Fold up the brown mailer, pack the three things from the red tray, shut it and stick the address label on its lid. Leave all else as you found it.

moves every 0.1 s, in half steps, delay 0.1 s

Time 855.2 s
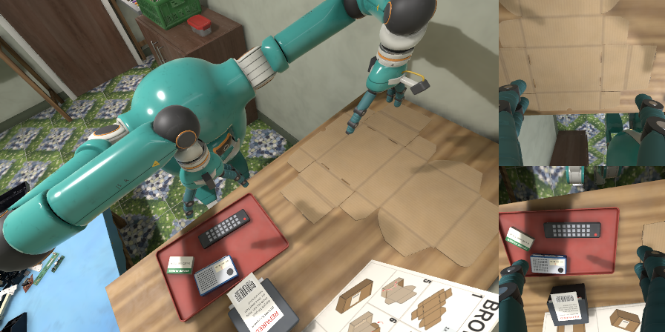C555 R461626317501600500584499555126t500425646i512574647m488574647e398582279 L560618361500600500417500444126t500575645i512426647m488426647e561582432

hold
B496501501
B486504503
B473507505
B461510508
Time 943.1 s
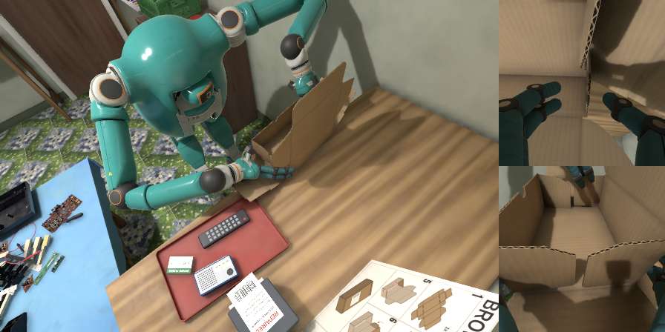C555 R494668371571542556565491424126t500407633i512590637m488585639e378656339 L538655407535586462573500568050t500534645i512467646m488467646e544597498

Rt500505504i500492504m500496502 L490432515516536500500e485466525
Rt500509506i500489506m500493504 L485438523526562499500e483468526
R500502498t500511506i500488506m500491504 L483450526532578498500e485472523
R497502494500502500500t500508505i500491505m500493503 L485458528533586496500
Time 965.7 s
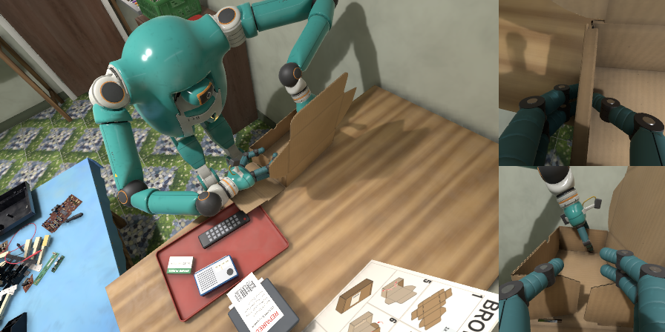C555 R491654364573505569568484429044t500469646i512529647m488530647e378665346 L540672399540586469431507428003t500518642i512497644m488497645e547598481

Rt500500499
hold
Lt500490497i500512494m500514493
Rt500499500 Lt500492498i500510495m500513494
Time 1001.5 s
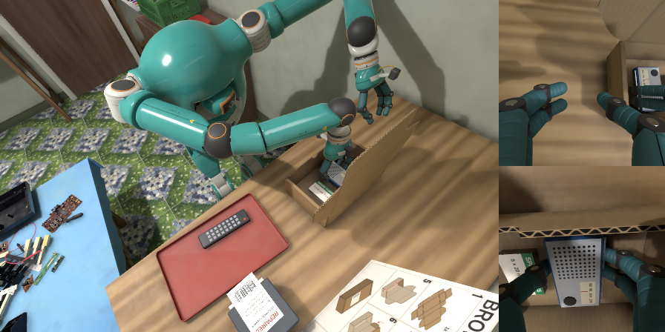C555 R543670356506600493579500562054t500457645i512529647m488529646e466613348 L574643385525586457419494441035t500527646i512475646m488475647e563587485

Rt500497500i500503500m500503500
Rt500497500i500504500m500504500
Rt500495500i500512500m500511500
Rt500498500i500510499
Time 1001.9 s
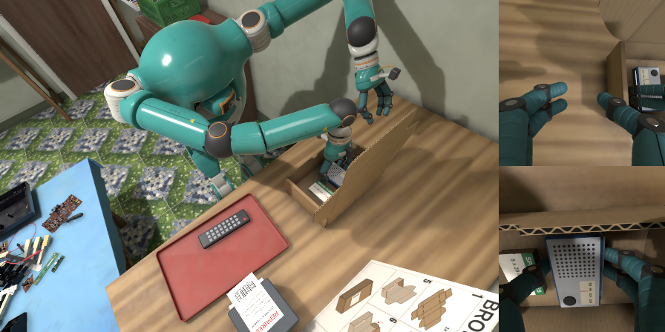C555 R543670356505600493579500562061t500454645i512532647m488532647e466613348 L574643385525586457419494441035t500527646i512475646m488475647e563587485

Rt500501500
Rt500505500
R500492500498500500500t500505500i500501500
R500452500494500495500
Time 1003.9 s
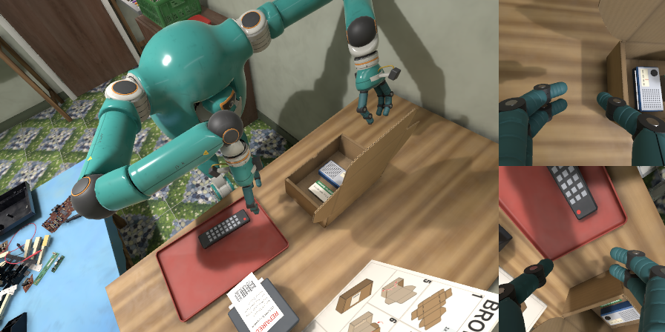C555 R479646325512598485492516598068t500456645i512542646m488542647e403602307 L574644385525586457419494441035t500527646i512475646m488475647e563587485

R400524457503460506500e382490509
R425548468519456506500e404506513
R456566479532454506500
R479550488522470502500
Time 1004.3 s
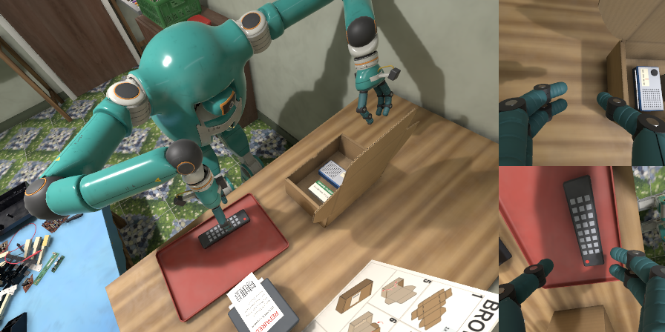C555 R458653316511599494461510592068t500456645i512542646m488542647e378602309 L574643385525586457419494441035t500527646i512475646m488475647e563588485

R494522495508490501500
hold
hold
R491506495500500502500t500504500i500496500m500496500
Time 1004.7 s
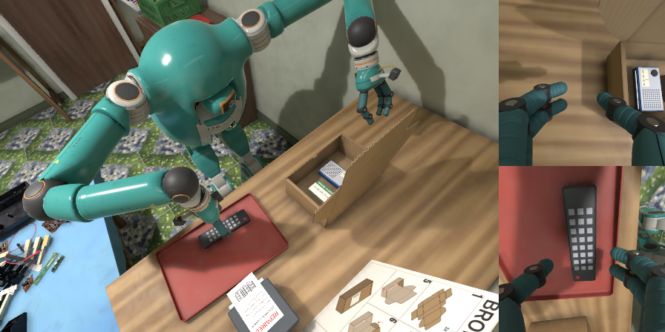C555 R456659315510599506450500586068t500456645i512542646m488542647e375604309 L574643385525586457419494441035t500527646i512475646m488475647e563587485

R481516488t500505500i500495500m500495500
R487526490t500505500i500495500m500495500
R496532498t500505500i500495500m500495500
R500536500t500505500i500495500m500495500
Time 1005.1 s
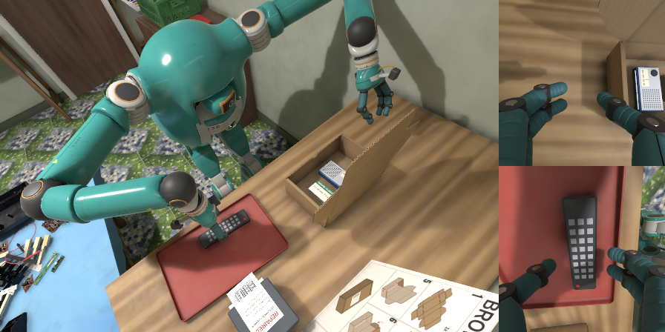C555 R453662313510599506450500586060t500460645i512538647m488538647e373605310 L574643385525586457419494441035t500527646i512475646m488475647e563587485

R500538502t500505500i500495500m500495500
R500528500t500505500i500495500m500495500
R500518500t500505500i500495500m500495500
R500508500t500505500i500495500m500495500
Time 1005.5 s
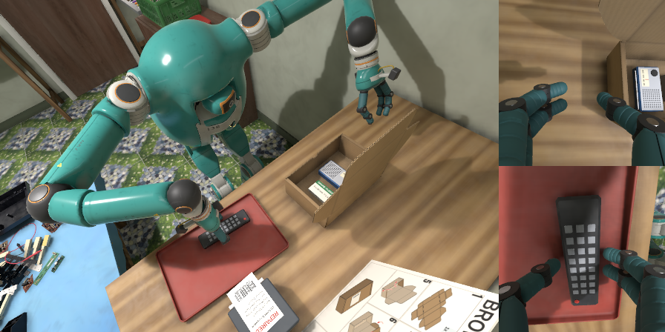C555 R453670314509599506450500586050t500466645i512533647m488533647e373608310 L574644385525586457419494441035t500527646i512475646m488475647e563587485

Rt500505500i500495500m500495500
R500500500t500505500i500495500m500495500
Rt500501500i500499500m500499500
Rt500510497i500493498m500493498
Rt500520494i500485496m500485496
Rt500527490i500480494m500480494
Rt500525490m500480494
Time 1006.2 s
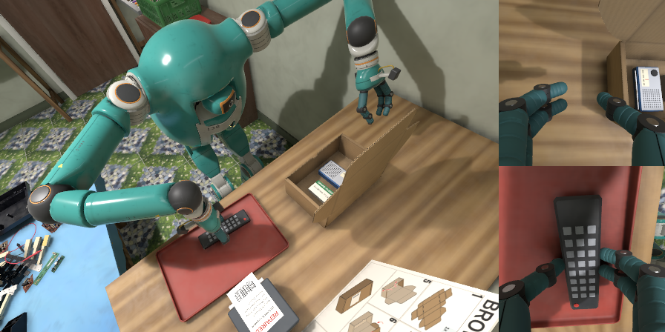C555 R453671314509599506450500586039t500472645i512528646m488528647e373609310 L574644385525586457419494441035t500527646i512475646m488475647e563587485

Rt500526490i500479493m500479493
hold
R500494500
R500470500
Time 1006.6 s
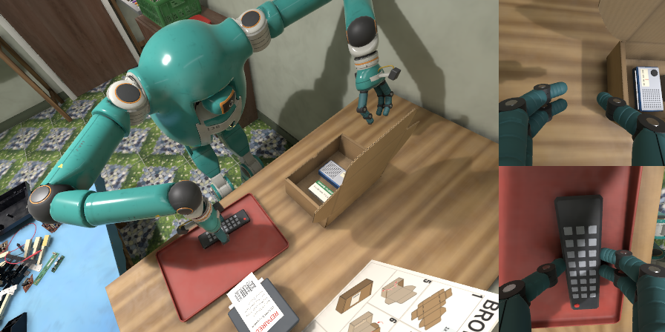C555 R453671314509599506450500586038t500473645i512528646m488528646e373609310 L574644385525586457419494441035t500527646i512475646m488475647e563587485

R504440500
R527424509496498500500
R556422518492498499500
R583438529486496498500e588486484
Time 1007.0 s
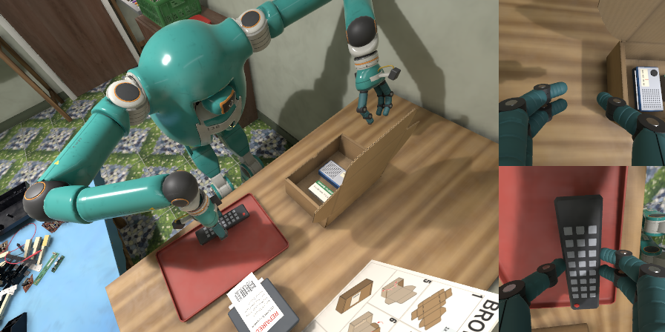C555 R456660314510599504449501586038t500473645i512528646m488528646e376605309 L574643385526586457419494441035t500527646i512475646m488475647e563587485

R601456535484496498500e610488488
R604468538484496498500
R606466538482496498500
R604478542484496498500
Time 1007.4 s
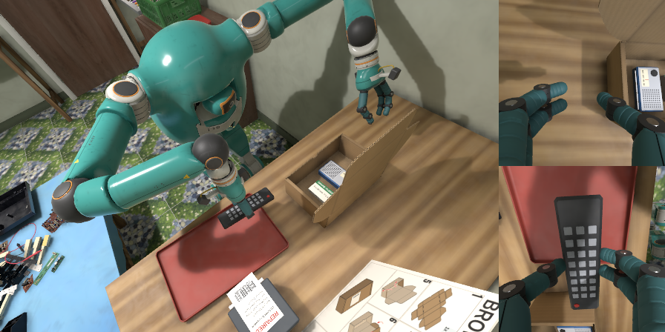C555 R479648322511599492446512583038t500473645i512528646m488528646e405602308 L574643385526586457419494441035t500527646i512475646m488475647e563587485

R606478542488496499500
R606488544494496499500
R606496546496494500500
R605500548e599492549
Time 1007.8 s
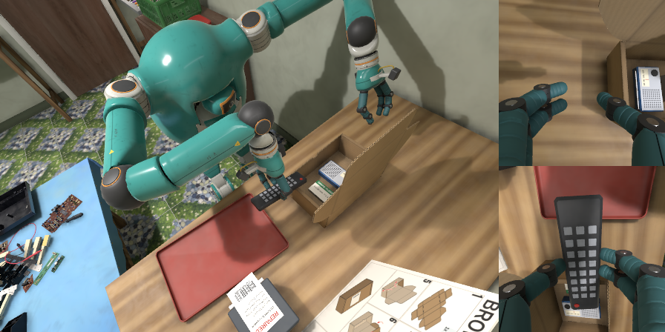C555 R499644330511598486444518581038t500473645i512528646m488528646e424601312 L574643385526586457419494441035t500527646i512475646m488475647e563587485

R607500548498496498500e598488559
R607500548498494498500
R606498546
R606500546500496500500
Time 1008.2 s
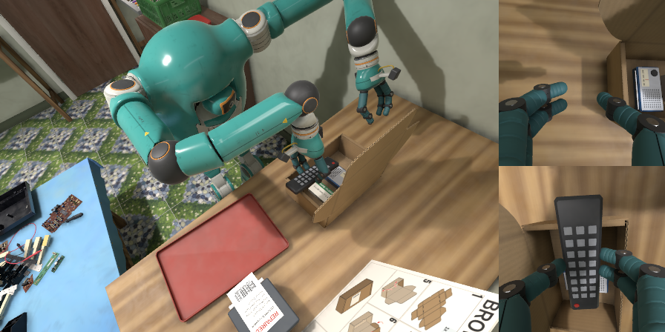C555 R523644340511598485441519579038t500473645i512528646m488528646e447599326 L574643385526586457419494441035t500527646i512475646m488475647e563587485

R600500545
R559500529498498498500
hold
hold
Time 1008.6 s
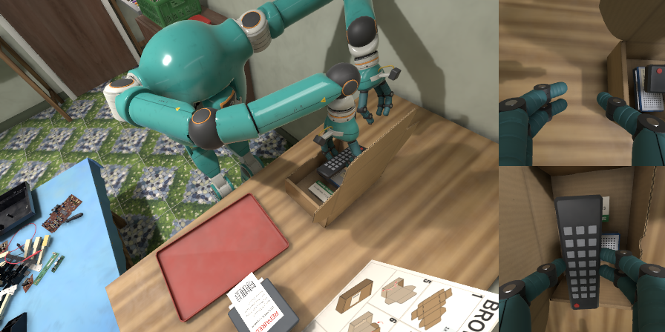C555 R542644350511598485439518577038t500473645i512528646m488528646e463598344 L575644385525586457419494441035t500527646i512475646m488475647e563587485

hold
R502500500
hold
R500522502512500501500
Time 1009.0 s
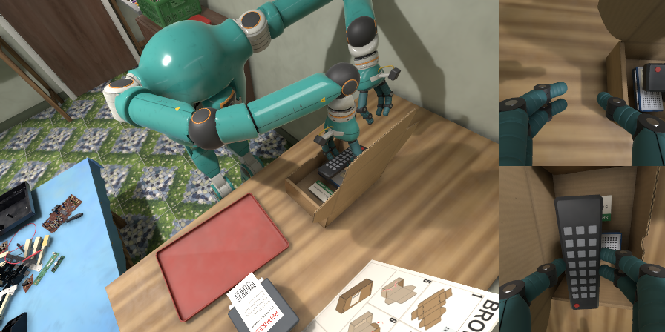C555 R543644349512598485440519577038t500473645i512528646m488528646e463598344 L574644385525586457419494441035t500527646i512475646m488475647e563587485

R500560500532498504500
R498582500536498506500
R500576500524500505500
R500556502510500501500
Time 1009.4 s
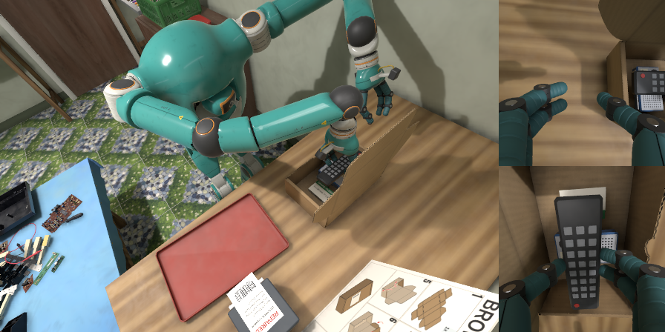C555 R542655350509600503439504579038t500473645i512528646m488528646e463606343 L574644385525586457419494441035t500527646i512475646m488475647e563587485

R500538502
R498520500
hold
hold
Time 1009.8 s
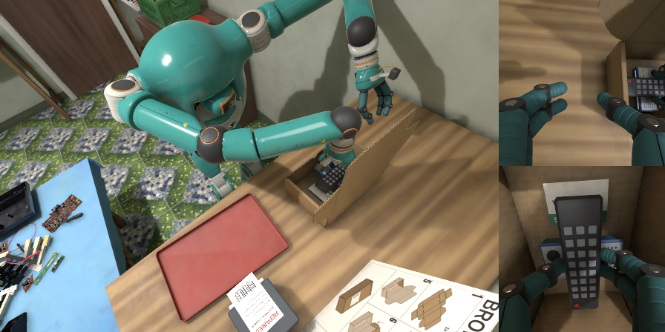C555 R542664350509599507439500579038t500473645i512528646m488528646e463611343 L574643385525586457419494441035t500527646i512475646m488475647e563587485

hold
R500500500t500519494i500484496m500484496
Rt500507498i500494499m500494499
Rt500499500i500501500m500501500
Rt500498500i500502500m500502500
Rt500497500i500503500m500503500
Rt500497500i500504500m500504500
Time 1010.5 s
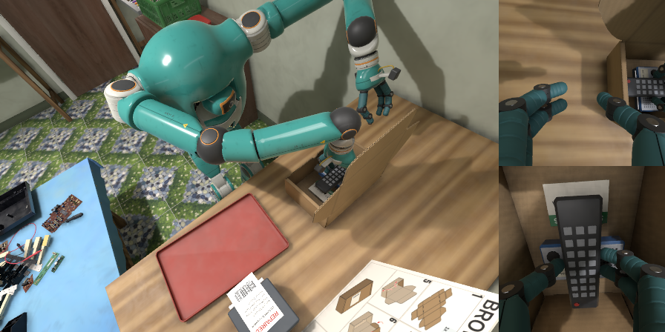C555 R542664350509599507439500579043t500470645i512530647m488530647e463612343 L574643385525586457419494441035t500527646i512475646m488475647e563587485

Rt500493500i500506500m500506500
hold
Rt500496500i500503500m500503500
hold
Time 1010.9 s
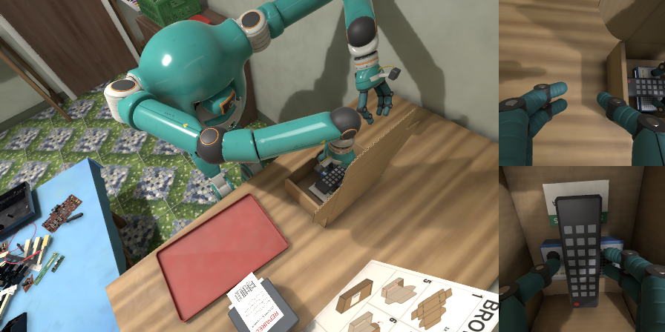C555 R542664350509599507439500579054t500464645i512535647m488535647e463611343 L574644385525586457419494441035t500527646i512475646m488475647e563587485

R500492500498500500500
R500454504482500500500e502462500
R495414508468500496500e500434496 L496500498
R485404508467500486500 L476506483498500496500
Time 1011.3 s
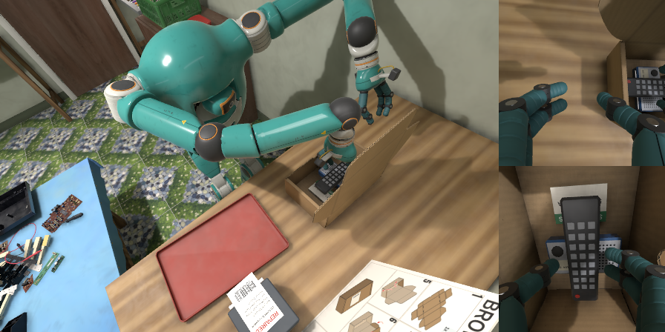C555 R542655351510599494439511578054t500464645i512535647m488535647e463604342 L574644385525587457419494441035t500527646i512475646m488475647e563588484

R475418503475498475500 L452512464497498492500
R464424496481496468500 L439516451497496490500
R451418488484494462500 L432516446497494488500
R451432488490494467500 L441512455497494490500
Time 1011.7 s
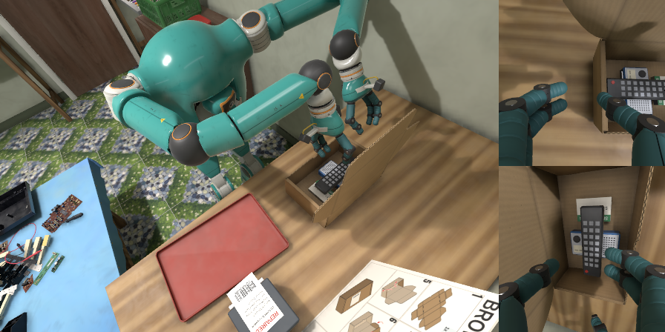C555 R535636349533592478443538573054t500464645i512535647m488535647e450596329 L562647375533583456421499439035t500527646i512475646m488474647e567591472

R472464495496496483500 L468506476
L494500495
L502500502
R500502500
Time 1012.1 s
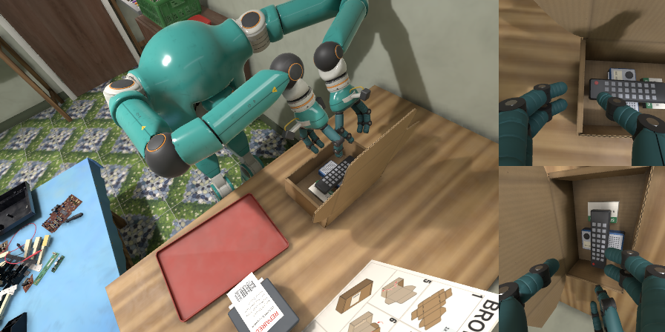C555 R531632349540589477445544571054t500464645i512535647m488535647e445594325 L558647372536582456422500438035t500527646i512475646m488474647e568593466

hold
hold
hold
L500500500
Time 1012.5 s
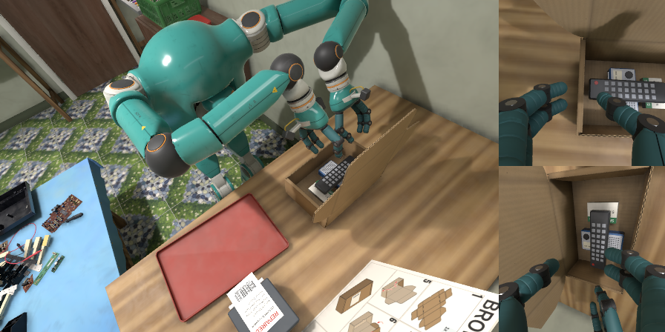C555 R531632349540589477445543571054t500464645i512535647m488535647e445594325 L558647372535582455422500438035t500527646i512475646m488474647e568593466

hold
hold
hold
R501456494493498491500t500505500i500495500m500495500 L500520502t500494500i500504500m500505500
R499412488488496485500 L500538502
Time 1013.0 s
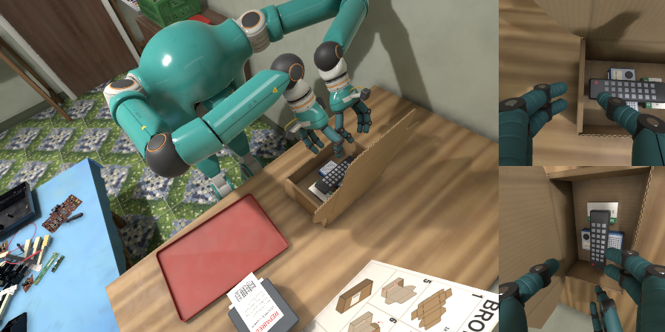C555 R531631348541588476445544571054t500464645i512535647m488535647e445594325 L558648372535582455422500438035t500527646i512475646m488474647e568593466

R496398485486496482500i500495500m500495500 L498544502i500504500m500505500
R498400486486496482500t500505500i500495500m500495500 L498546502t500494500i500504500m500505500e503516494
R500398484488496483500t500504500i500495500m500495500e476452499 L500546500t500494500i500504500m500505500e503516494
R504404478490496483500t500501500i500499500m500499500e478456502 L500540500t500494500i500504500m500505500e502514496
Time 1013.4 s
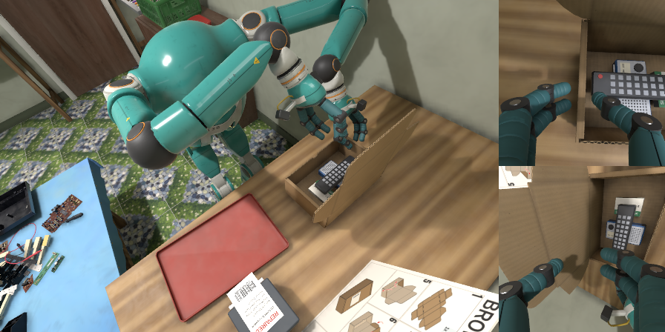C555 R531608345553579469450559563043t500470645i512529647m488529647e441585324 L558658373535582456422500438022t500520646i512479646m488480647e568597465

R523428458493498489500t500507499i500494499m500494499e491472505 L500526500t500494500i500504500m500505500
R543456436500500498500t500502500i500498500m500498500e511490511 Lt500494500i500504500m500505500
R548480435513500510500t500506499i500494499m500494499e526494521 Lt500494500i500504500m500505500e500498500
R540492446520500516500t500499500i500501500m500501500 Lt500494500i500504500m500505500
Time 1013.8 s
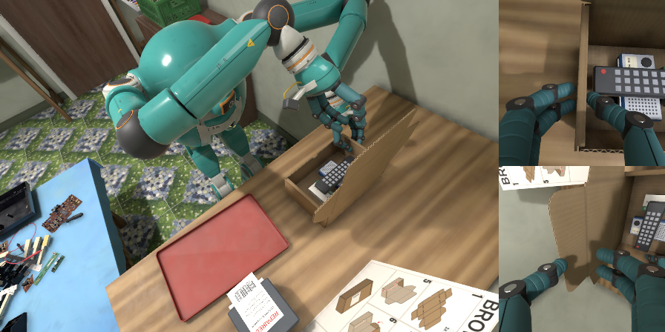C555 R537594335557576469452562562034t500474645i512525646m488525646e440579325 L558662372535582455422500438010t500513646i512484646m488486647e568599464

R521502470515500512500m500501500 Lt500500499i500504501m500505500
R507496493t500498501 Li500504500m500500499
Li500505500m500500499
Li500506499
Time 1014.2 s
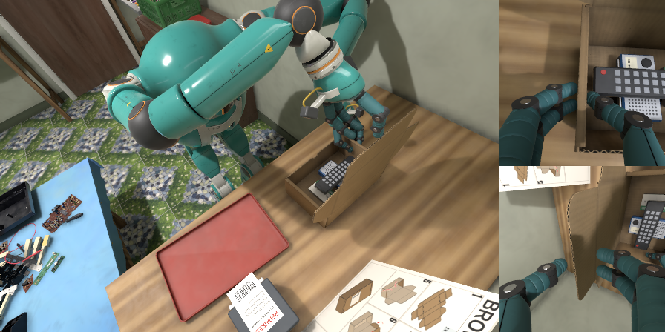C555 R541594330552582476448553567035t500473645i512526646m488525646e445578329 L558662373535582456422500438008t500513646i512488647m488487647e568598464

R502504498500500500500t500504500i500497500m500496500 Lt500493497i500505498m500506498
R511516495504500504500t500505500i500496500 Lt500484493i500511495m500514495
R519528490509500507500t500505500m500496500 Lt500476487i500517491m500520491
R526534487511500509500t500505500i500496500m500496500 Lt500476487i500519491
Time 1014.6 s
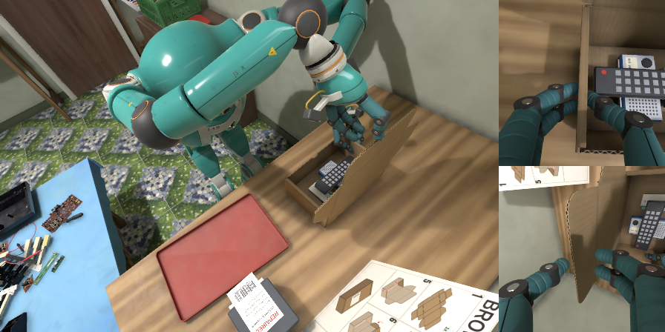C555 R543597329550584479446549569028t500477645i512523646m488522646e447579331 L558662373535582456422500438004t500511645i512490646m488490646e568599464

R523532489509500507500t500505500i500496500m500496500 Li500518491
R515520496506500505500t500505500i500496500m500496500
Rt500505500i500496500m500496500
Rt500505500i500496500m500496500
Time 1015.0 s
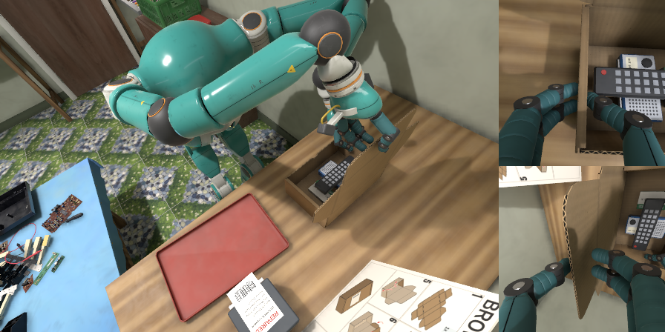C555 R547602327546587483444543571018t500483645i512519646m488518646e451581334 L558662373535582456422500438003t500511645i512490646m488490646e568599464

Rt500505500i500496500m500496500
Rt500505500i500496500m500496500
Rt500505500i500496500m500496500
Rt500505500i500496500m500496500
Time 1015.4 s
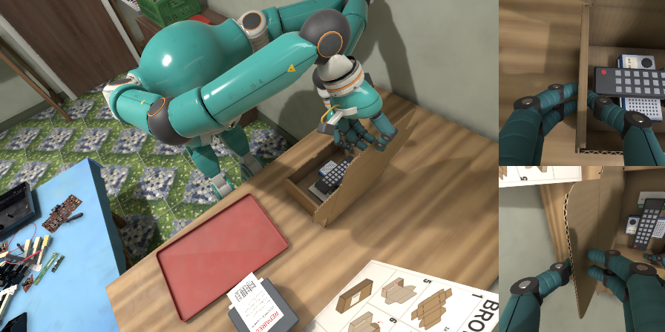C555 R546601327546587483444544571009t500488645i512515646m488514646e451581334 L558662373535582456422500438003t500511645i512490646m488490646e568599464

Rt500505500i500496500m500496500
Rt500505500i500496500m500496500
Rt500499500i500501500m500496500
R498500500498500498500t500499499m500495500
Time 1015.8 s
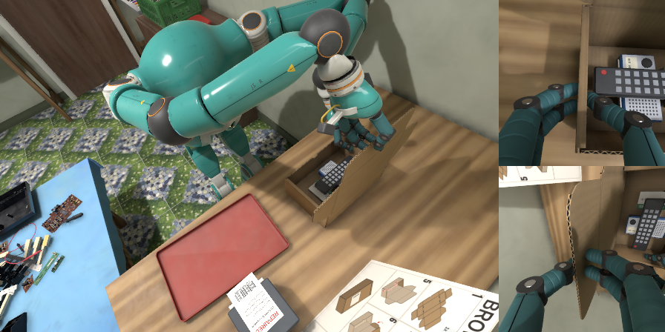C555 R546601327546587483444544571003t500492646i512513647m488510647e451581334 L558662373535582456422500438003t500511645i512490646m488490646e568599464

R495502508485500488500t500510495i500493497m500494497
R488504515470500477500t500521489i500485494m500488494
R484506520465498472500t500528484i500480491m500483490
R481508522461498468500t500525485
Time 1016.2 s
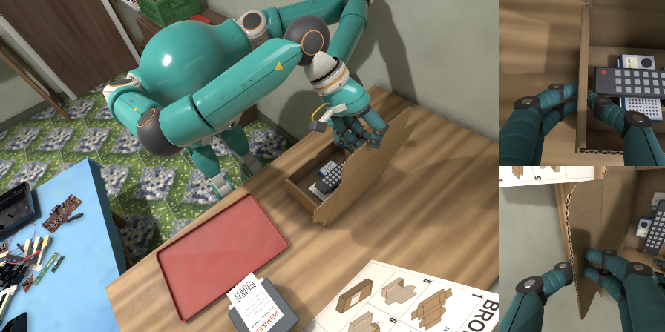C555 R545602329556578470450560563001t500493645i512512646m488509646e446582329 L558662372535582456422500438003t500511645i512490646m488490646e568599464

R481514526456500463500m500482491
R479520530456500465500t500524486 L500500502
R479522528467498474500
R481526524476498481500
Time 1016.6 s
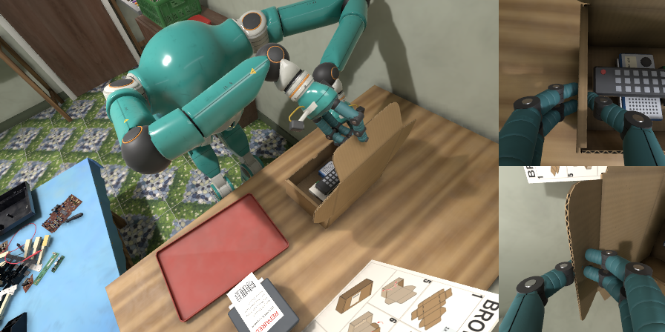C555 R541604334572549451469586540000t500493645i512512646m488509646e438586322 L558662373535582456422500438003t500511645i512490646m488490646e568599464

R486532521478500483500
R488536517480500484500
R490540515485500488500
R493544511489500493500i500485493m500484492
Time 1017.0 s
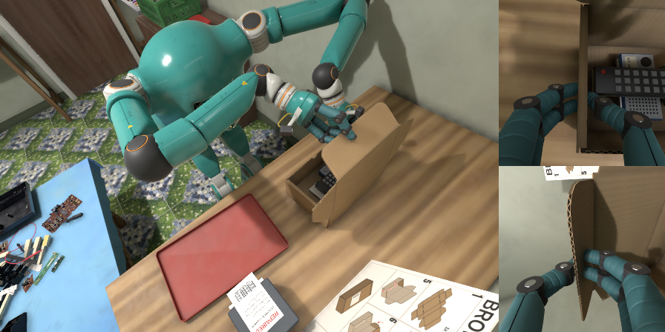C555 R537609338577531445481595526000t500493645i512509645m488507645e437590320 L558662373535582456422500438003t500511645i512490646m488490646e568599464

R497544506489500493500
R502544502489500493500e508524501
R504544500491500495500
R504544496491502495500i500485493m500480490
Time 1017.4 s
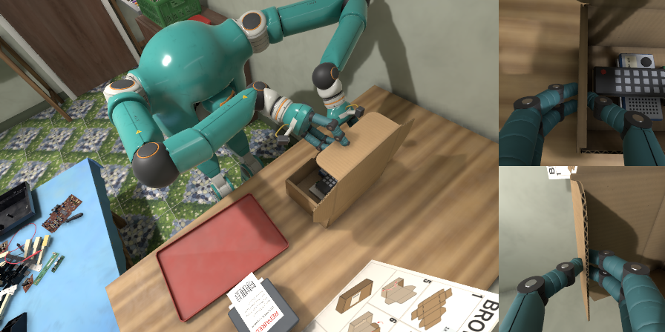C555 R536616340579521443487598518000t500495644i512509645m488510646e439596320 L558662373536582456422500438003t500511645i512490646m488490646e568599464

R507542493491502493500
R509536493492500495500t500520489m500478489
R507522495496500500500 Lm500519491
Ri500484492m500476487
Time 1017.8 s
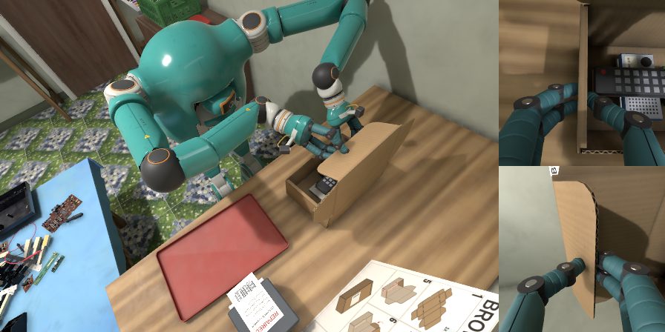C555 R537622339580512441493599510000t500496643i512509646m488512648e440602320 L558662373536582456422500438003t500511645i512490646m488490646e568599464

R502510498
hold
Rt500511495i500491496m500486494 Lt500487494i500510495m500511495
Rt500501500i500499500m500499500 Lt500499500i500501500m500501500
Rt500499500i500501500m500501500 Lt500501500i500499500m500499500
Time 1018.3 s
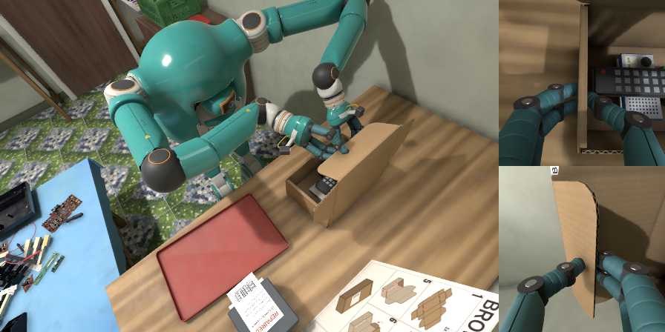C555 R537623339580512441493599510000t500496644i512509646m488512648e440602320 L558662373535582456422500438004t500511645i512489646m488490646e568599464

Rt500497500i500503500m500502500 Lt500503500i500498500m500498500
Rt500497499i500504499m500503499 Lt500503499i500497499m500497499
Rt500493500i500507500m500507499 Lt500507500i500493500m500493500
Rt500483500i500514500m500513499 Lt500512500i500488500m500487500
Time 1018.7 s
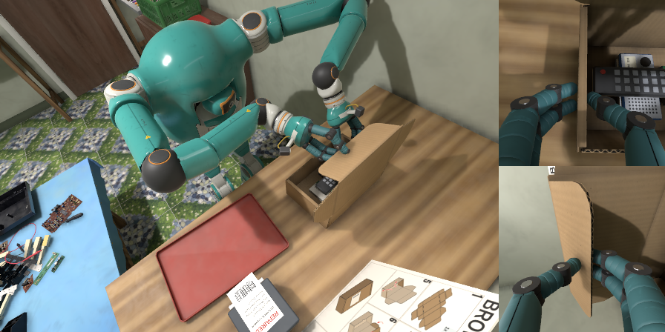C555 R537623339580513441492599511006t500490644i512512646m488514648e440602320 L558662373535582455422500438010t500514645i512486646m488487646e568598465

Rt500481500i500511500m500510499 Lm500489501
Rt500483499i500508500
Rt500489499
R500492502504502504500t500495500
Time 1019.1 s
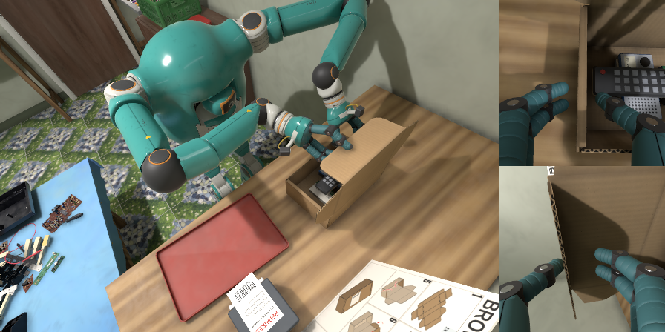C555 R537624339580513441491599511039t500468645i512524646m488525647e440602320 L558662373535582455422500438032t500525645i512476647m488476647e568598465

R491472509515502512500t500500501
R482456516520500516500t500503501 L497480510500500502500
R476448519522500517500t500505500 L491440527499502506500
R466446520522500517500t500506500 L496412538498496518500
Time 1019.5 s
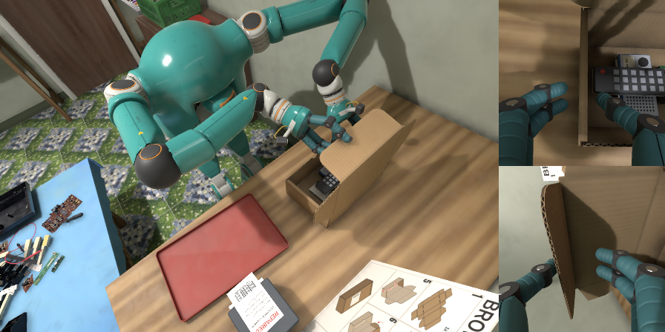C555 R535617341578527443483596522042t500466645i512525646m488525647e439597320 L557659374534583455421499438033t500526645i512475647m488475647e568597466

R452446517520502516500t500506500 L510406535498476534500
R437458503522502519500t500505500 L525416525499458546500
R418474477529500525500 L537430512500444554500
R409490454539498530500 L542442507500438558500
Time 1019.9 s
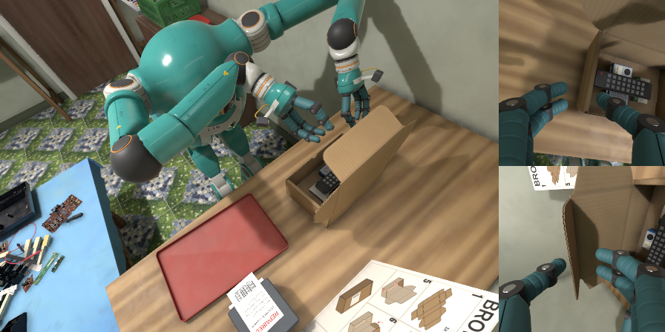C555 R519607343571550451468585541035t500473645i512525646m488525647e428586316 L561638381517590461447475419033t500526645i512475647m488475647e565588477

R408500437545496529500 L542444507500438558500
R422508427550492524500 L543446509500438556500
R445516415552488518500 L545446507502438557500
R464518407555486512500 L548448505502436559500e499488488
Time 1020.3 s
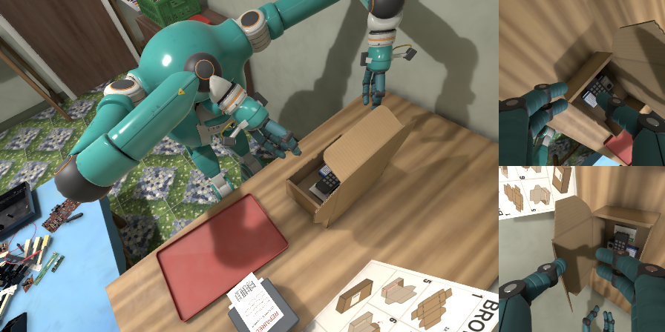C555 R503608330563573474453562562034t500474645i512525646m488525647e409588310 L569627383497593464497464407033t500526645i512475647m488475647e565587477

R476520407557488508500 L549452497502436557500e502492480
R494520413558498506500 L553460480502438557500
R518520426553512508500 L560476452504442559500
R543528442549520512500 L560496430506446555500
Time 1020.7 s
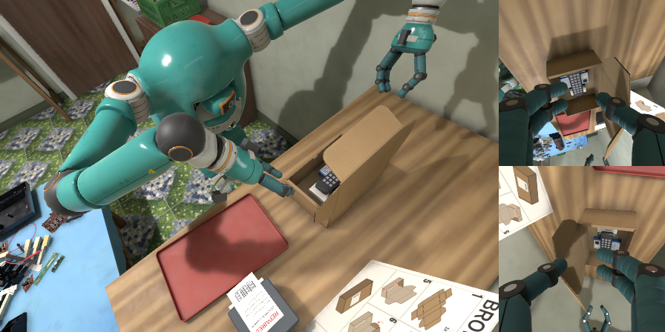C555 R500612312559580511447528580034t500474645i512525646m488525647e397596307 L580617380475587458554477419033t500526645i512475647m488475647e565586472

R557536458543524513500 L547518421505454547500
R549532473531522510500e553508508 L530524433502466532500
R523516489514512504500 L514514467500484514500
hold
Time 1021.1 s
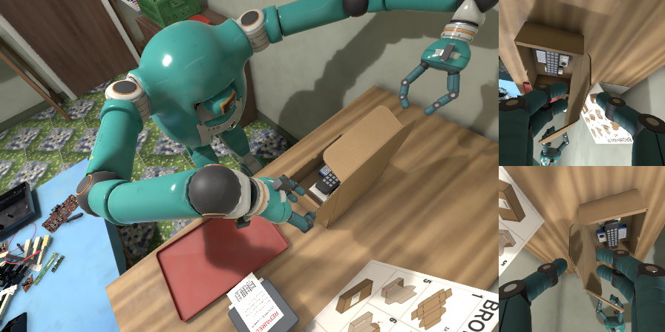C555 R510618304556579526459500591034t500474645i512525646m488525647e410600308 L588620365462579452579501438033t500526645i512475647m488475647e567590453

hold
hold
hold
hold
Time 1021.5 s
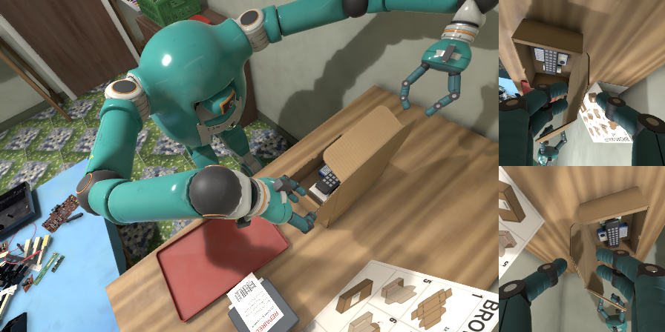C555 R510618304556579525459500591034t500474645i512525646m488525647e410600308 L588620365462579451579500439033t500526645i512475647m488475647e567591452

R500498498 L502498500
hold
hold
hold
R511500493500496500500 L498500502500498500500
